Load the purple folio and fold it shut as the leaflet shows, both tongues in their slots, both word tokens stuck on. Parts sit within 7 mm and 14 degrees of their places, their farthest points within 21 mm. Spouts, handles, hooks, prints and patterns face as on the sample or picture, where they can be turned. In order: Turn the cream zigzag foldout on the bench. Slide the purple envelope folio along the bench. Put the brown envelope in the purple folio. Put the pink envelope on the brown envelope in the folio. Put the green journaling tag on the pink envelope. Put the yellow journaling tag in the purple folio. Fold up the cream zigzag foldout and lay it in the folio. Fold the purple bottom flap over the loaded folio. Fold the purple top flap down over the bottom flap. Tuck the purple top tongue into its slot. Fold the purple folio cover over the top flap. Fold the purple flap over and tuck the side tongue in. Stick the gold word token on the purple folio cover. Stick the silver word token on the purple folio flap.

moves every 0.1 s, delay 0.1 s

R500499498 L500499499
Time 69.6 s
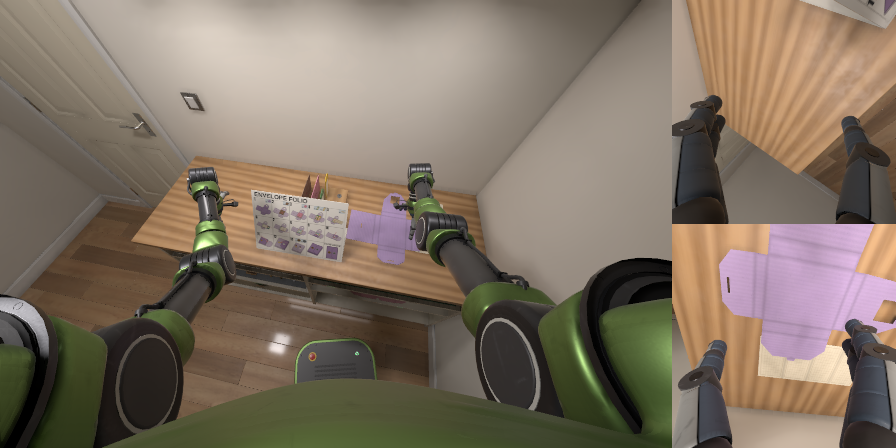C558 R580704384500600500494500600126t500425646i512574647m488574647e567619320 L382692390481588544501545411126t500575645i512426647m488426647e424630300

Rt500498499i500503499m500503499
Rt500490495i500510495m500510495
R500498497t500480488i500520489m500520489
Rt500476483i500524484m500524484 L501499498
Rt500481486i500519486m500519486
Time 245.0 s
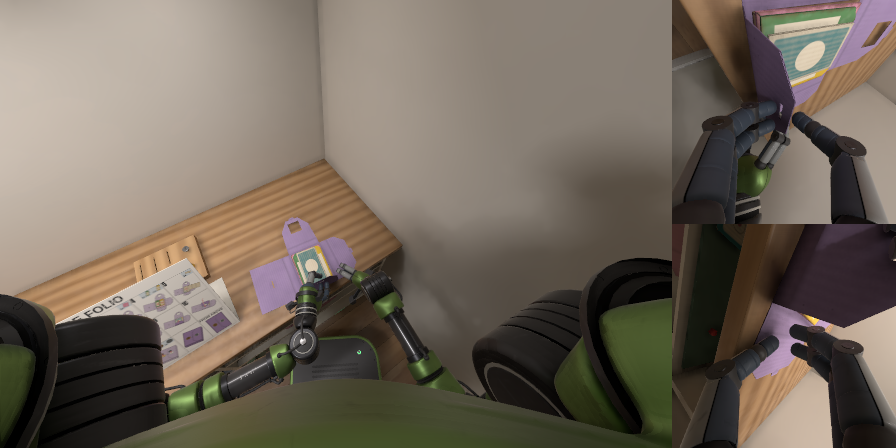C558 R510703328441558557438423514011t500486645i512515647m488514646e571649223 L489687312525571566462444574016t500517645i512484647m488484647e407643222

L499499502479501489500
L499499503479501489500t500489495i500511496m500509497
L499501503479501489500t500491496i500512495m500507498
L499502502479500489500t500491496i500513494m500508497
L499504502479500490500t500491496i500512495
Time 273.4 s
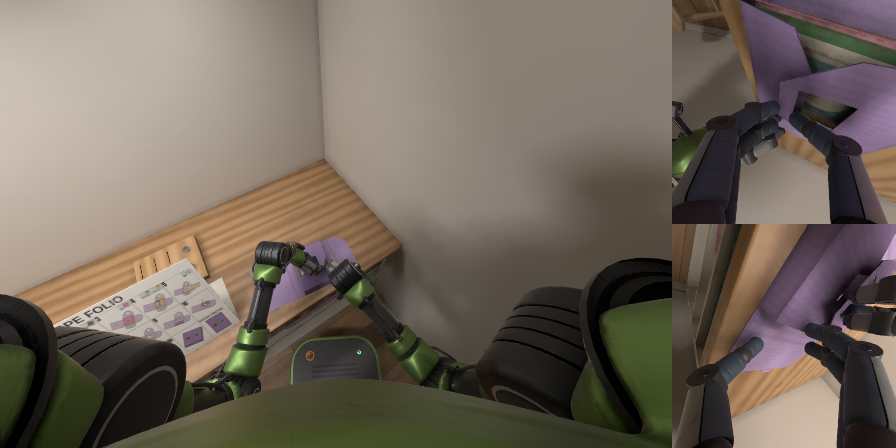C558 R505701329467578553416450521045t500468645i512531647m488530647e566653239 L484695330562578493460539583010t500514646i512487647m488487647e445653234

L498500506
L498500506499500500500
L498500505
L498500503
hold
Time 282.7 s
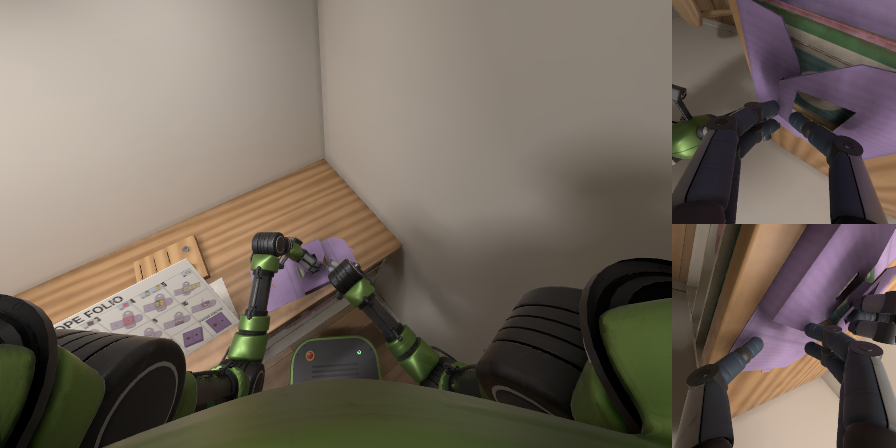C558 R505701329467578553416450521045t500468645i512531647m488530647e566653239 L483694332566574486462550578010t500514645i512487647m488487647e446654241

hold
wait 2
L501499498506500503500
L501498497513500506500
L502497495518500508500
L502497495520500509500
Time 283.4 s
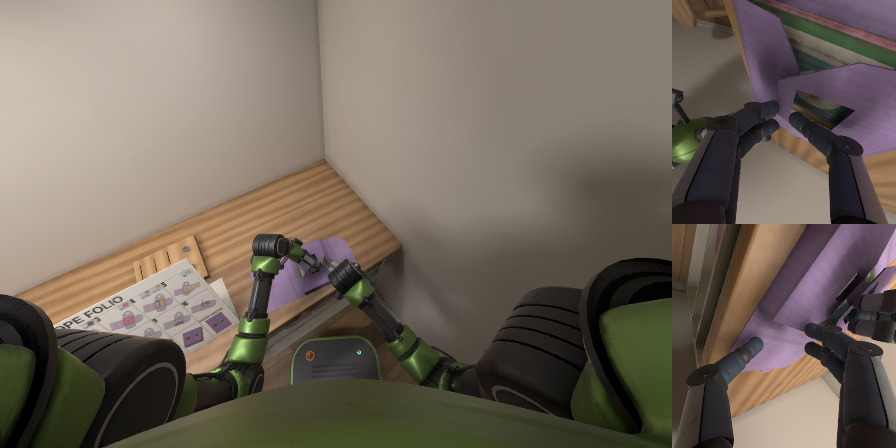C558 R505701329467578553416450521045t500468645i512531647m488530647e566653239 L483694332564576490460544580010t500514645i512487647m488487647e446654238

L503498495520500510500
L502498496520500510500
L502498496519500509500
L502498496518500508500
L501500498512500506500
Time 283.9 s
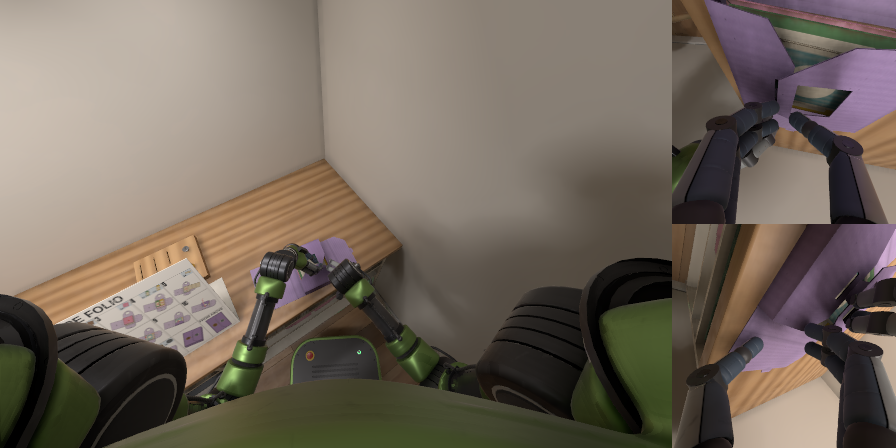C558 R505701329467578553416450521045t500468645i512531647m488530647e566653239 L483693331551585516456509589010t500514645i512487647m488487647e440651222

L500502501
L499503502502500501500
L500504502
L500504501
L500504500
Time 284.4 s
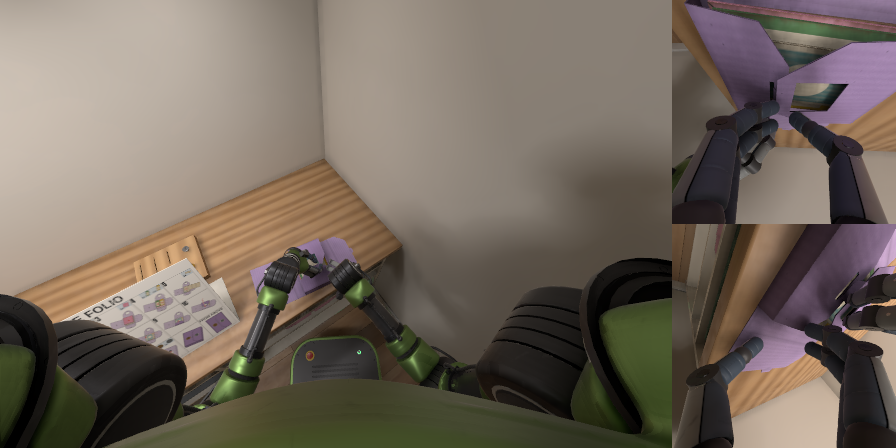C558 R505701329467578553416450521045t500468645i512531647m488530647e566653239 L483695331547585523456500590010t500514645i512487647m488487647e439651220

hold
L501501498
L501501497499500499500
L502500497
hold
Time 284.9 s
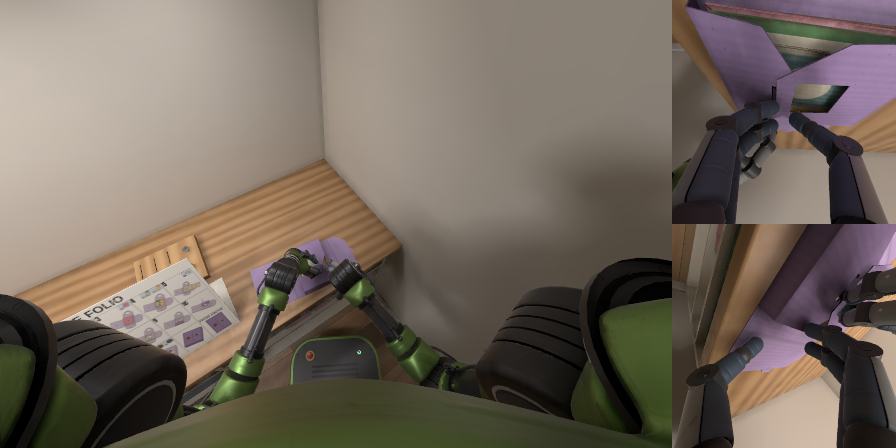C558 R505701329467578553416450521045t500468645i512531647m488530647e566653239 L483695331548585523456501590010t500514645i512487647m488487647e439651220

hold
hold
L500501501493500497500
L499502502486500494500
L498502503481500491500
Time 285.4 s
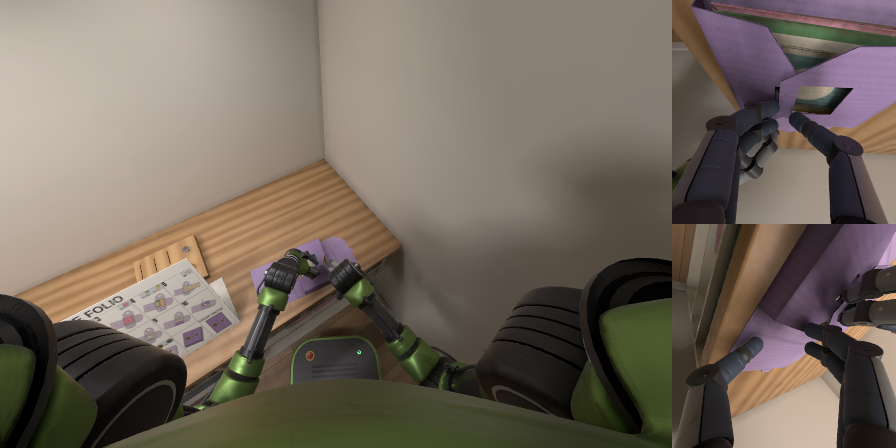C558 R505701330467578553416450521045t500468645i512531647m488530647e566653240 L484696331550585519456506589010t500514645i512487647m488487647e441651223

L499502503480500490500
L499502503481501490500
L499502503482501492500
Rt500493501 L500501500487500494500
L501500498
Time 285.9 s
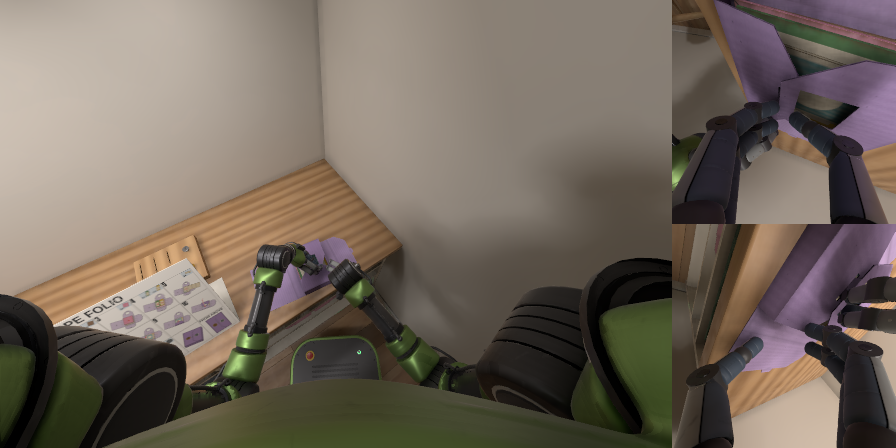C558 R505701329467578553416450521045t500468645i512531647m488530647e566653239 L483697331561580497459534584010t500514645i512487647m488487647e445653233

L502500495498500499500
L502500494
L503500494
L503500495
L501501498
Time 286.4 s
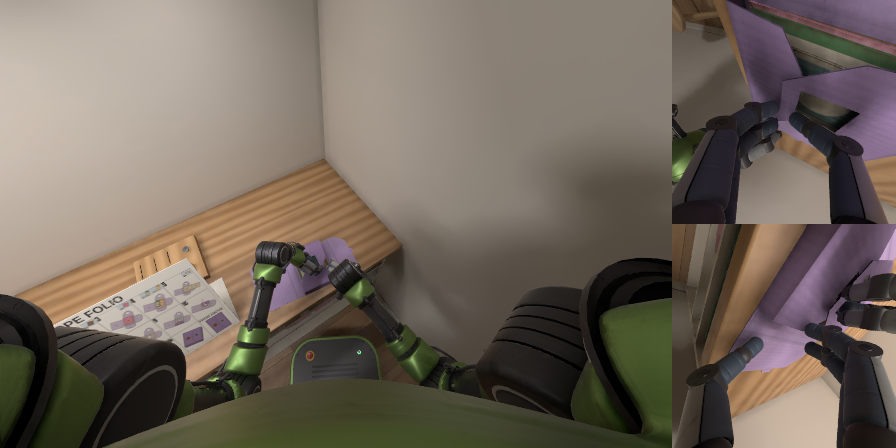C558 R505701329467578553416450521045t500468645i512531647m488530647e566653239 L484697329563578493460540582010t500514645i512487647m488487647e445653234

L499502501501500501500t500500501
L499504502502500501500
L500505501504500502500
L500506500505500502500
L500506499506500503500t500500499
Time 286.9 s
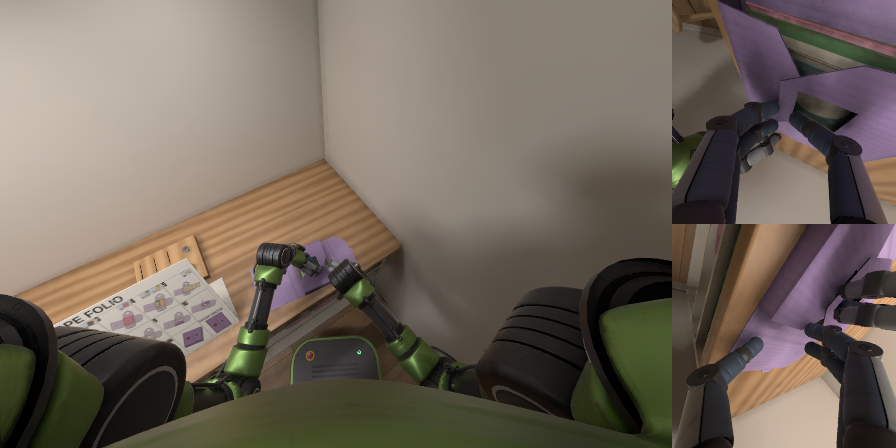C558 R505701329467578553416450521045t500468645i512531647m488530647e566653239 L484698330561579495459537583011t500515646i512486647m488487647e445653232

L500505500
hold
Li500502499
L500501500
hold
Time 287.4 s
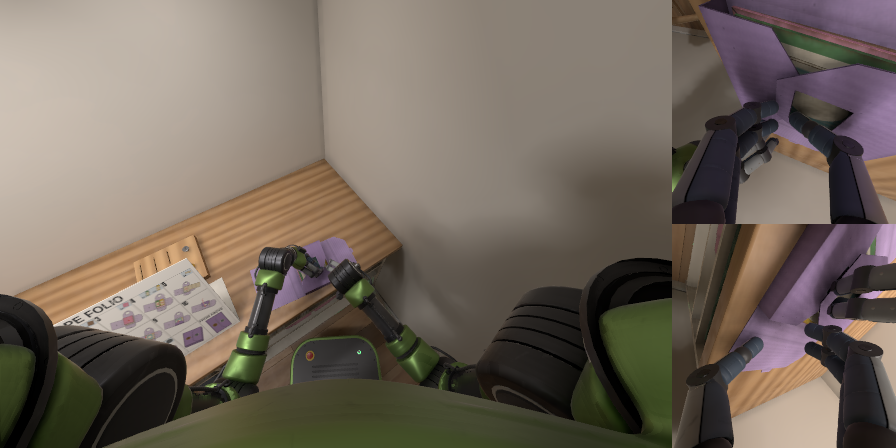C558 R505701329467578553416450521045t500468645i512531647m488530647e566653239 L484700330560580498458533585011t500514645i512486647m488487647e444653231

hold
hold
L500497500i500502500
L500493500
L500491500i500503500
L500491499i500501500
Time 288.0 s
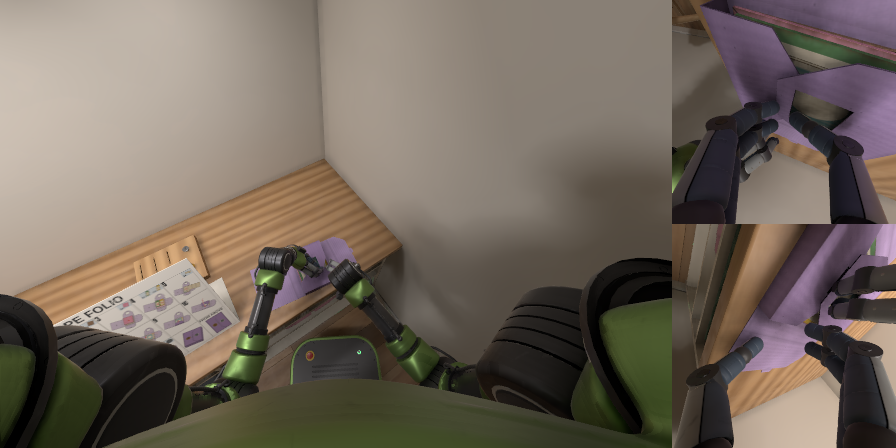C558 R505701329467578553416450521045t500468645i512531647m488530647e566653239 L484699330560580498458533585010t500515645i512487647m488487647e444653231

Li500499500
hold
hold
hold
R501498499 L500492500
R502491499 L499484500t500505500i500495500m500495500
